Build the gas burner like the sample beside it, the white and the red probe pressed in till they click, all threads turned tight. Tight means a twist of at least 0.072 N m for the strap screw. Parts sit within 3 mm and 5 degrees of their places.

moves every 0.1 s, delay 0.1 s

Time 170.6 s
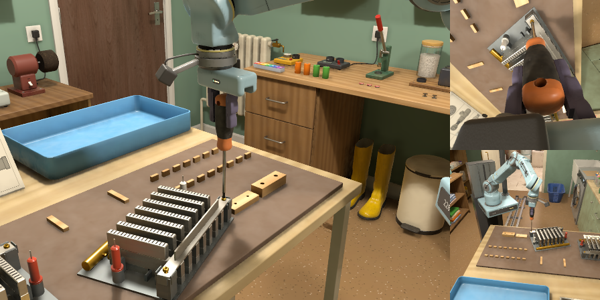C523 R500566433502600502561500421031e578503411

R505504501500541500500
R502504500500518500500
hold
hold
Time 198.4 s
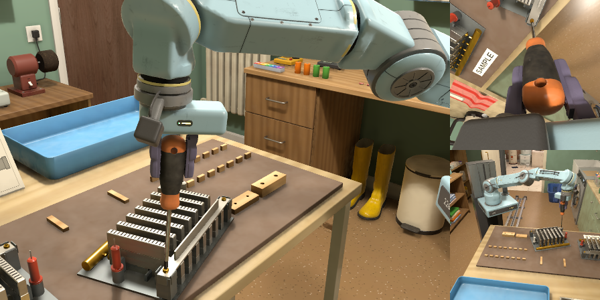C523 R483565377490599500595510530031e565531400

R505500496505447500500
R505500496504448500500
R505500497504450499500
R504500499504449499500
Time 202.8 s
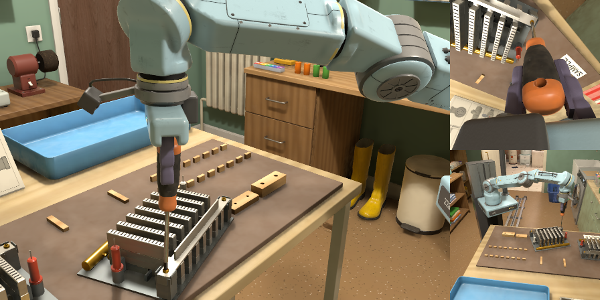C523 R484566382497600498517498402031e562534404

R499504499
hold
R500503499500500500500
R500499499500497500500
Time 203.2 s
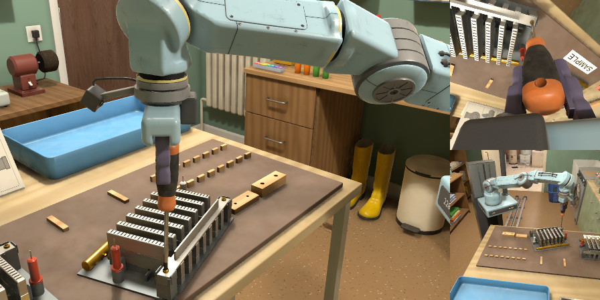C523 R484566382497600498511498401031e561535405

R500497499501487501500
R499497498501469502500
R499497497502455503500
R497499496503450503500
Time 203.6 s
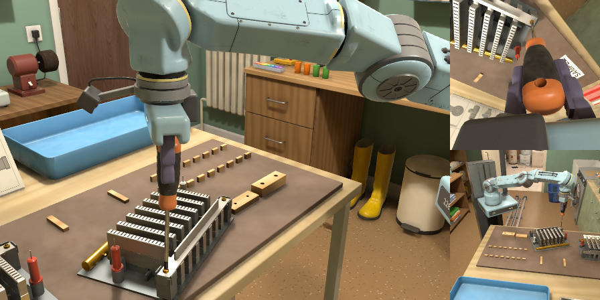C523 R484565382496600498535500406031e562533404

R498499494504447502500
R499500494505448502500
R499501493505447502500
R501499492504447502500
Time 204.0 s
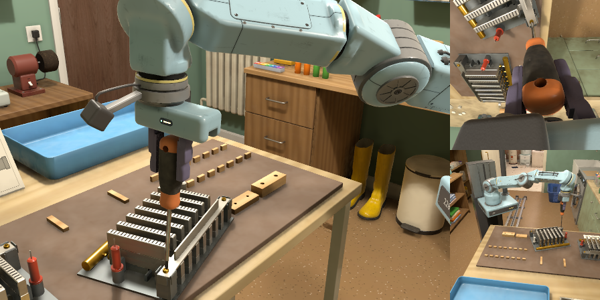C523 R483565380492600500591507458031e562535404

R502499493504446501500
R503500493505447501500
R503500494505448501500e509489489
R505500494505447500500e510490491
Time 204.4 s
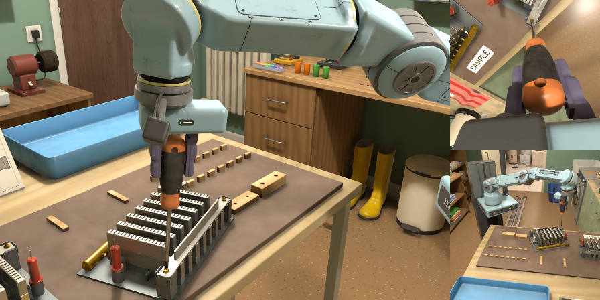C523 R483565376490599500592510537031e565530401

R505500496505448500500
R505500497504448500500
R505500498504449499500
R504500500504450499500
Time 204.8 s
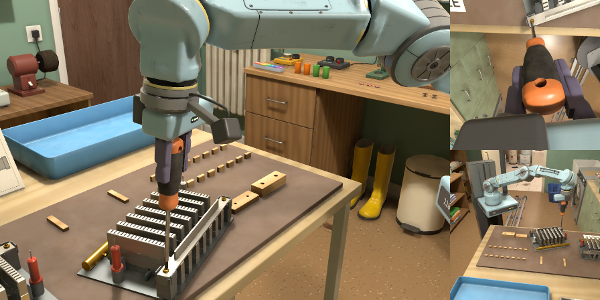C523 R485565374489599499536505593031e568525398

R503500502504449499500
R503500503503450499500
R503500503502451499500
R502500504502452499500
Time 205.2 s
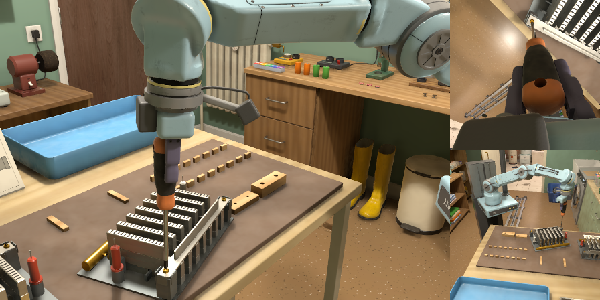C523 R487565375492600498461499592031e568523400

R502500505502453499500
R501500506501453499500
R500499506501453499500
R499500506501453500500
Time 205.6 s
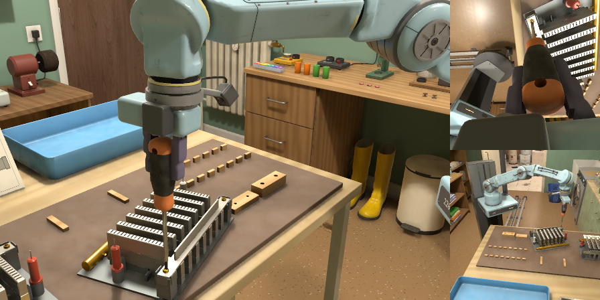C523 R488566377496600496410498543031e567523404

R498501506500453500500
R498501506500457500500
R499503503500477500500
R501504499500500500500
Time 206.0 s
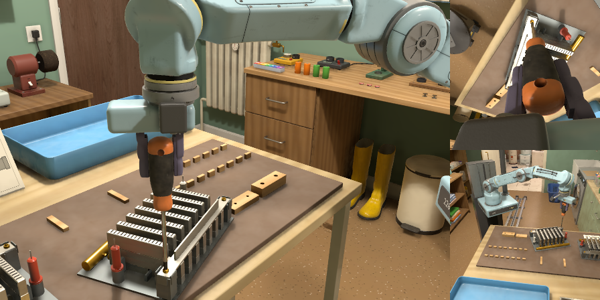C523 R487566380499600496403498475031e564525407

R501504497500522500500
R501504494499538499500
R501504493499545500500
R501505493499547500500
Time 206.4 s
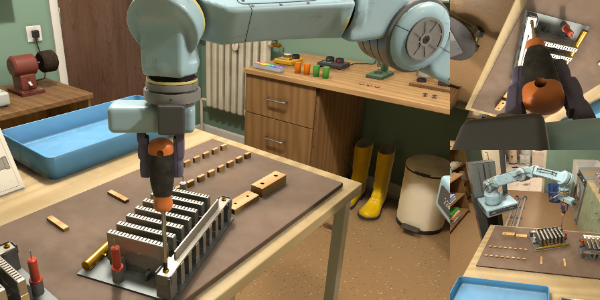C523 R487566379497600496400497501031e566523406

R500504493499548500500
R498504494499549500500
R498504494498549500500
R497504495498549501500
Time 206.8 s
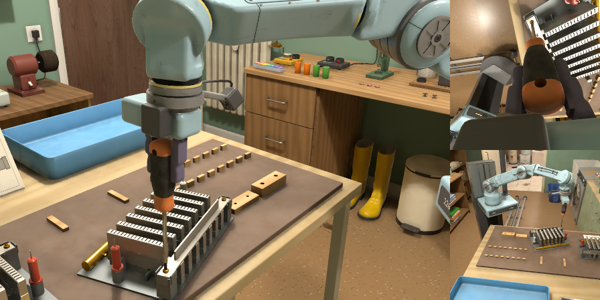C523 R487566376494600497425497567031e568522402

R497504496498550501500
R496504497497551501500
R496504499496550500500
R495504500496551500500
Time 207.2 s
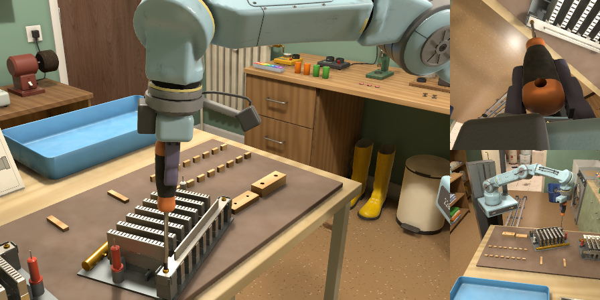C523 R486566374490599499490500600031e569523399

R495504501496551500500
R495504502495554500500
R495504504495554500500
R496504505495554499500
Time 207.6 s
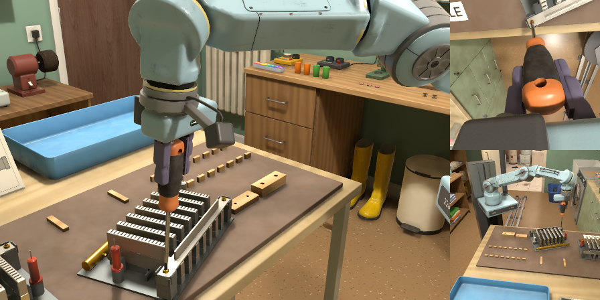C523 R484566375489599500562507578031e567527398

R496504506494553499500
R497504506494554498500
R497504506495554498500
R498504506495553498500
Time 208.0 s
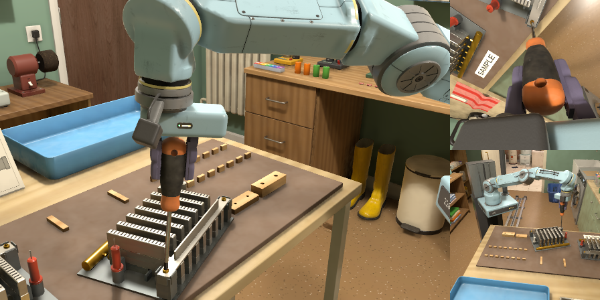C523 R483566378490599500599510507031e564531400

R499504507495555498500
R500504506495554497500
R501504505496553497500
R502504504496554497500
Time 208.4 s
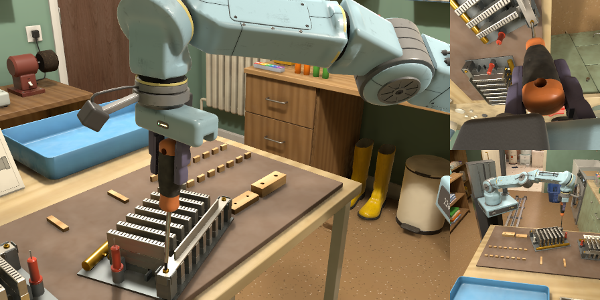C523 R483566381494600500574505433031e562535404

R502504503497554497500
R501504501498536498500
R500504500499514499500
hold
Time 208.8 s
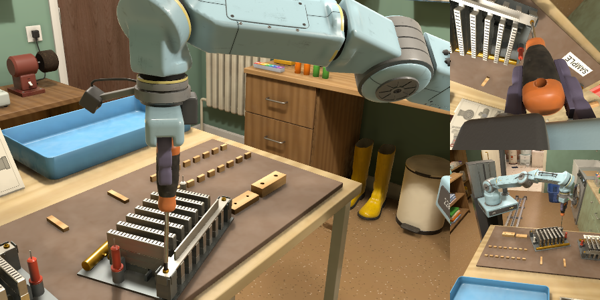C523 R484566382497600498513498401031e562534404

hold
R499500499500498500500
R499497499500492500500
R499497498501474501500
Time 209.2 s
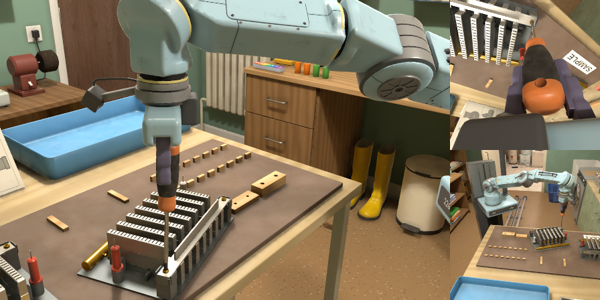C523 R484566382497600498512498401031e562534404

R498497497502456503500
R498499495503449503500
R499499494504448503500
R498500494504447503500
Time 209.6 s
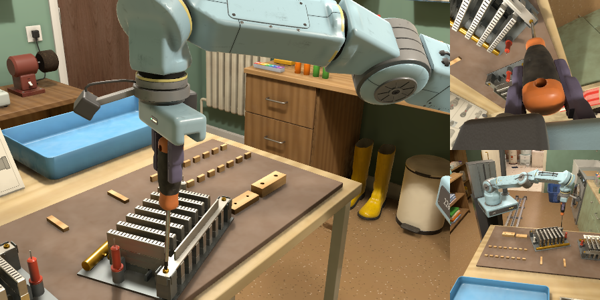C523 R483565381494600499564503423031e561535404

R500499493504447502500
R500500494505447501500
R501500493505446501500
R503500493505447501500
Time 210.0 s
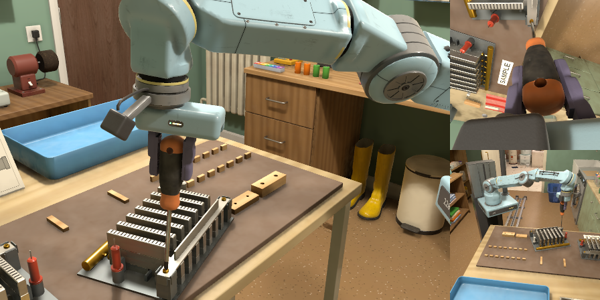C523 R483565378491600500599509494031e563534402

R504500493505446501500
R505500494505448501500e510486489
R504500496505448500500
R505500497504448499500
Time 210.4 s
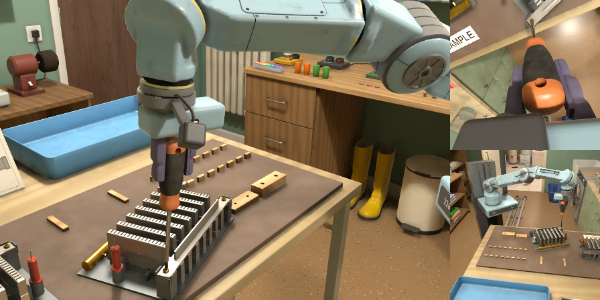C523 R484565375489599500573508568031e567528398

R505500499504448499500
R505500500504449499500
R504500500503450499500
R503500502503450499500
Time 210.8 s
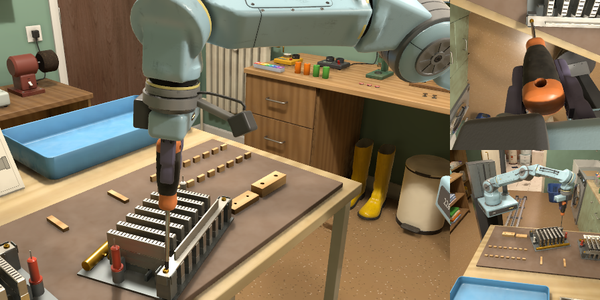C523 R486566374491600499503502600031e568524399

R503500503502451499500
R503500504502452499500
R502500505502451499500
R501499505501451499500
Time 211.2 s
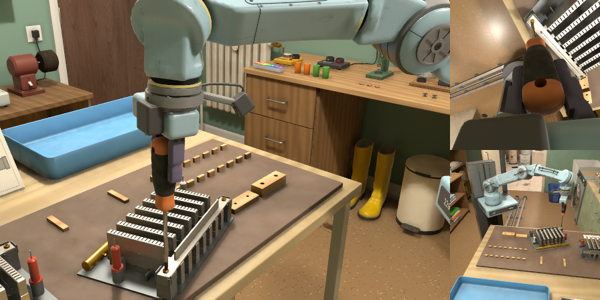C523 R487566376494600497434498575031e568523401

R500499506501453500500
R499500507501453500500
R499500506500454500500
R498501505500455500500
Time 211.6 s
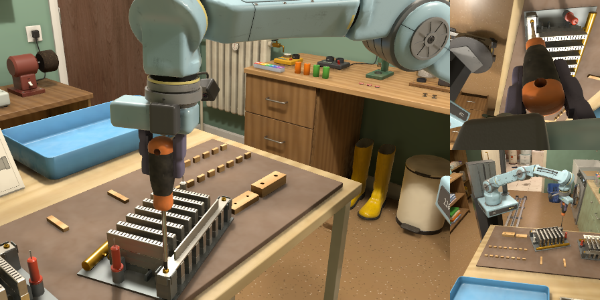C523 R488565378497600496401497512031e566523405

R498503504500472500500
R499505501500494500500
R501504497500518500500
R502504494500537500500
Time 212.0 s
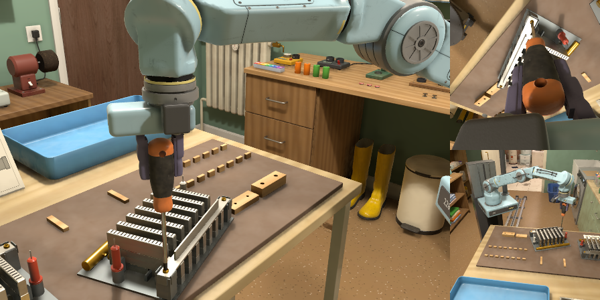C523 R487566380498600496404497472031e565525407

R501504493500545499500
R500505493499547500500
R500505494499548500500
R499505494499548500500
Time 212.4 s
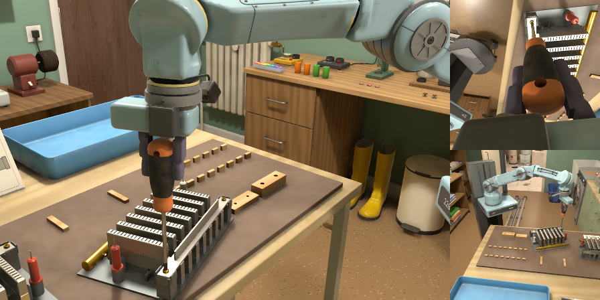C523 R487566378496600496405497532031e567523404

R498504494498550500500
R498504495498551501500
R497504496498550501500
R496504497497550500500
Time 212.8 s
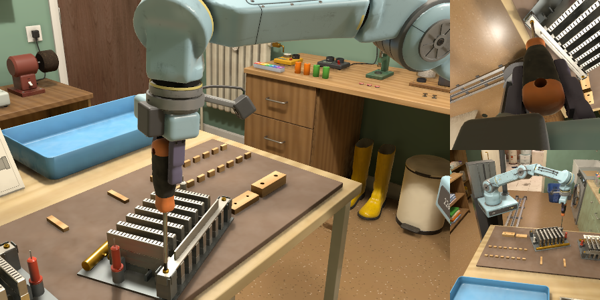C523 R487566375492600497451498587031e569522401

R496504498496551500500
R495504499496552500500
R495504500496552500500
R495504502495553500500
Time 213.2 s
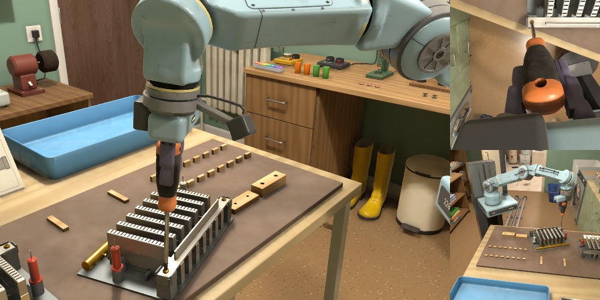C523 R485566375489599499524503597031e568525399

R496504503495553500500
R496504504495554499500
R496504505494555499500
R497504506494554499500
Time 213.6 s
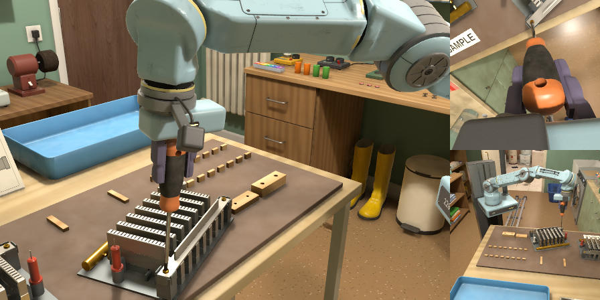C523 R483566376489599501586509550031e566529399

R497504506494554498500
R498504507494555497500
R499504507494554497500
R500504505496554497500
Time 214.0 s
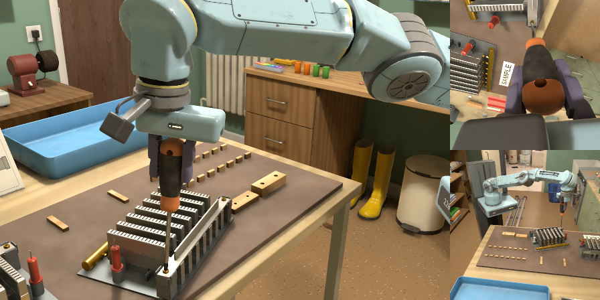C523 R482566379491600500596508472031e563533402

R501504504496553497500
R502504504496552497500
R502504503497554497500
R502504502497543497500
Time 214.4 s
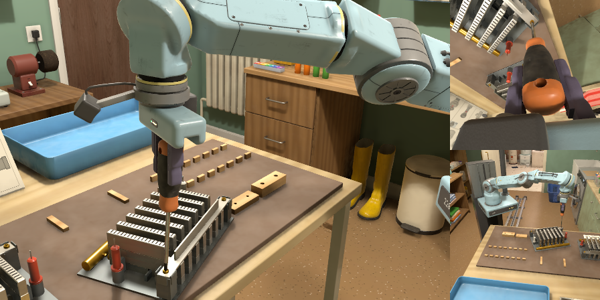C523 R483566382495600499547501412031e562535404

R500504500499520499500
hold
hold
R499504500499501500500
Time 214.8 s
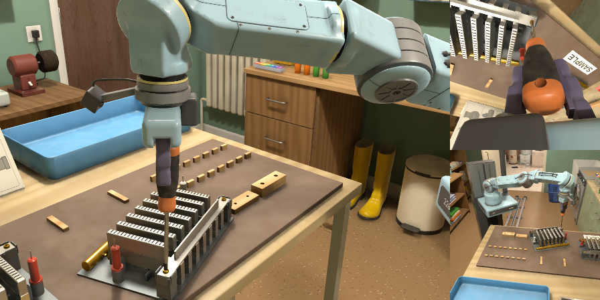C523 R484567382497600499511499401031e562534404

hold
hold
hold
R499500499500498500500
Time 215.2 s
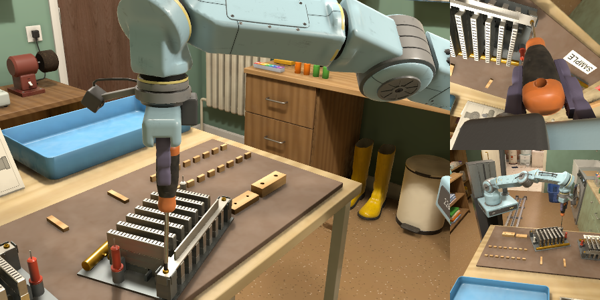C523 R484567382497600498511498401031e562533403

R499497499500492500500
R499497499501474501500
R498497497502456503500
R498498495503449503500
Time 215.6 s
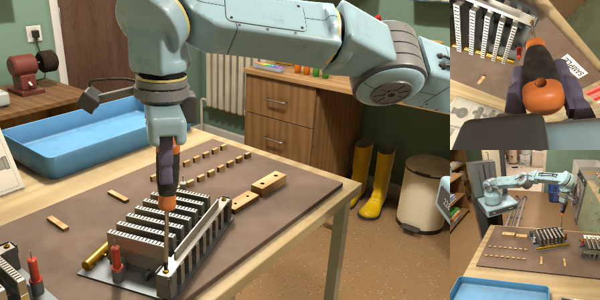C523 R483566382497600498530499405031e561535405

R498499494504447503500
R499500494504446502500
R500500492504447502500
R500500493504447502500
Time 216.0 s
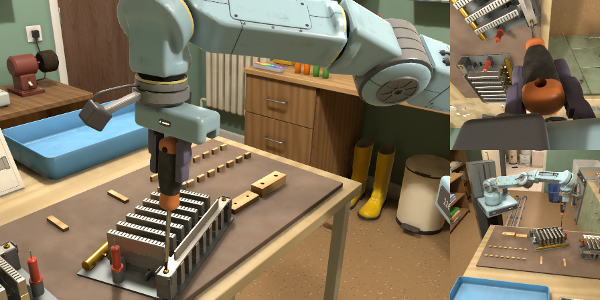C523 R483565380493600500589507455031e562535404

R502500493505448502500
R503500493505448501500
R504500494505447501500e507491490
R504500496505447500500e508490492
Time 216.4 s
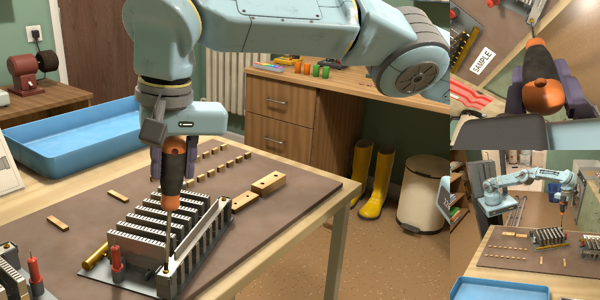C523 R483565376490599500594510534031e565530400

R504500496505448500500
R504500497505449500500
R504501498504450499500
R505500499504449499500
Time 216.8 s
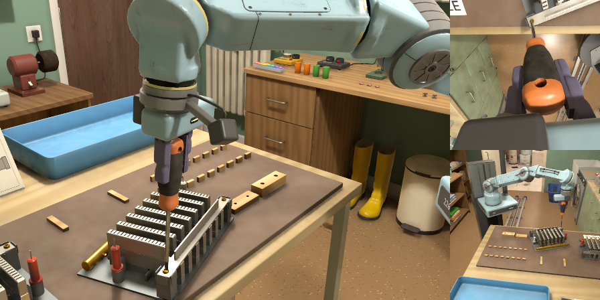C523 R485566375489599499541505591031e568526398

R504500501504449499500
R504500502503450499500
R503500503502451499500
R502500505502452499500
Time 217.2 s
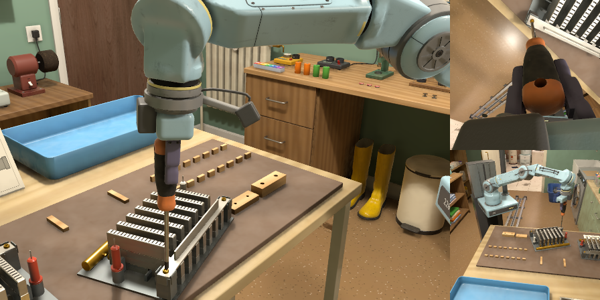C523 R487566375492600498465499594031e568523400

R502499505502451499500
R501499505501451499500
R500499506500453499500
R499500506500454500500
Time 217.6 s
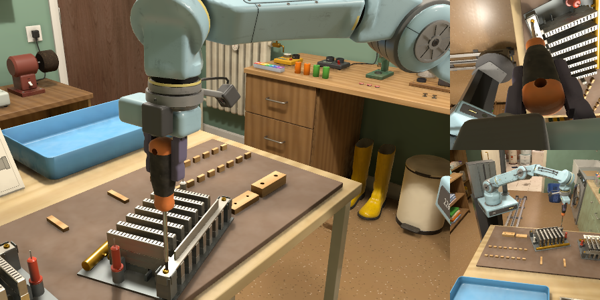C523 R488566377496600497411498546031e567523403

R498501506501454500500
R498501505501455500500
R499503503500472500500
R500504501499494500500
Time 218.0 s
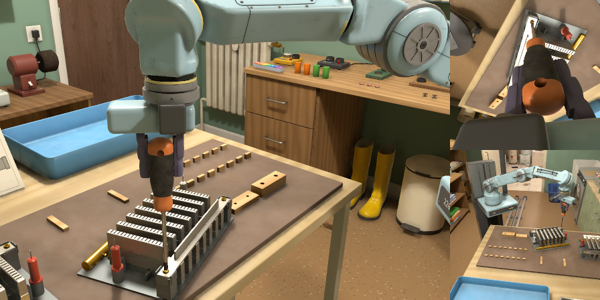C523 R487566379499600497403498478031e564526406

R501504497499518500500
R502504494500537499500
R502506493500546500500
R501508493499548500500
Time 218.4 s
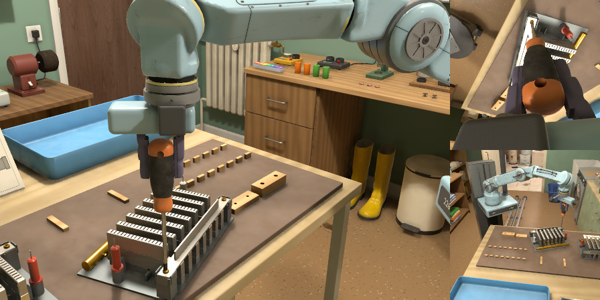C523 R487566379497600496400497498031e566524406

R499508493499549500500
R498508493499549499500
R498508494498550500500
R497508495497551500500
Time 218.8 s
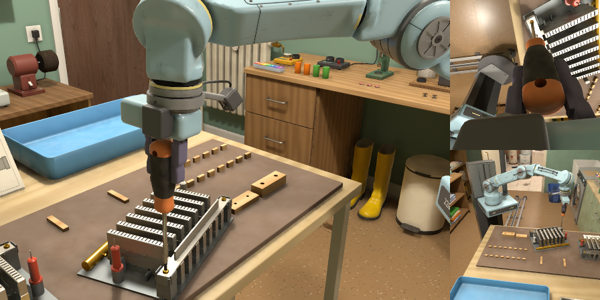C523 R487567376494600497423497564031e568522402

R496508496497550500500
R496508497497550500500
R495508498497552500500
R495508499496551500500
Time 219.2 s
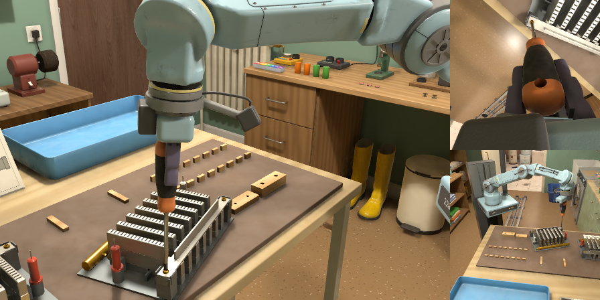C523 R486567375490599498488500599031e569522399

R496508500497537500500
R498508500498518499500
hold
hold
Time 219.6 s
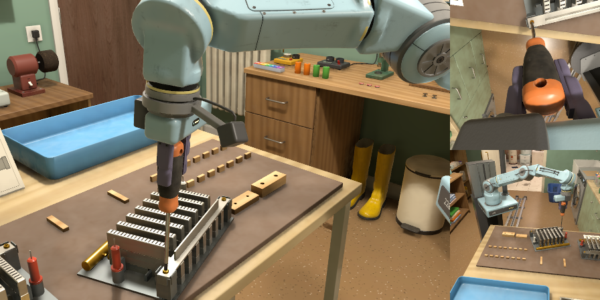C523 R485566374488599500538504592031e568525398

R499508500499503499500
R497508500499510499500
R495508500498518499500
R494508501498521499500
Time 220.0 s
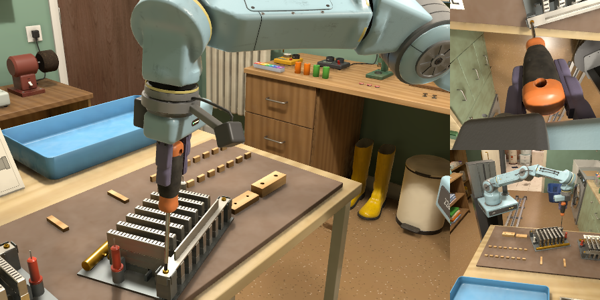C523 R485566375489599500544505590031e568526398

R494508501498520499500
R496508500499514499500
R497508500
hold
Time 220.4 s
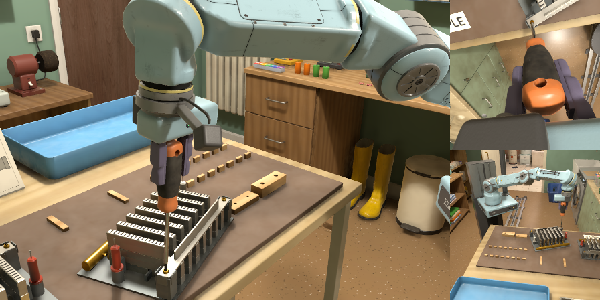C523 R484566375490599501565506576031e564532400

hold
R498505500499500500500
R499501500500498500500
R501496500500498500500
